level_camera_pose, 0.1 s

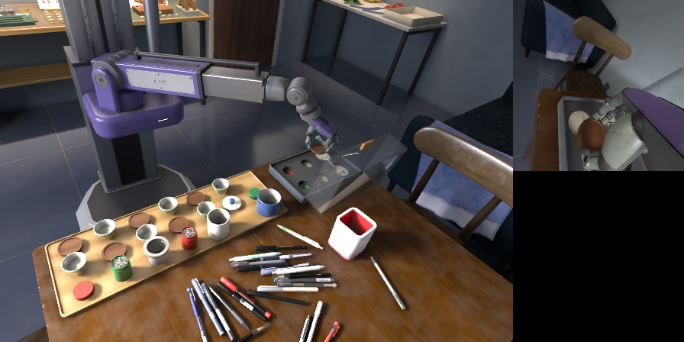R 283 616 887, -1 100 0, 100 1 -8, 47, tips 15 15 122, 24 77 123, 6 77 123, -8 29 65, -17 31 57. Base. Camera 682, 7 64 76, 99 -10 0
R571654472499600500600501492047t500500500i500500500m500500500r500500500l500500500 B500500500

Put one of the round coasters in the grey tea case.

R577657475500600500600500491032t501514497i499491499m500492498r500501498l500500501
